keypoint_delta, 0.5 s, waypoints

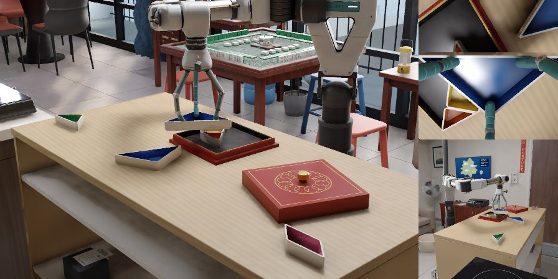R -39 561 1699, 1 100 -1, -90 1 43, 84, tips 0 -53 200, 43 24 200, -36 24 199. Base. Camera 652, 0 35 94, 100 1 0

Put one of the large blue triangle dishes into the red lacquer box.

R611510471544501561456501440t500493500i515497499m472517498 B500500500
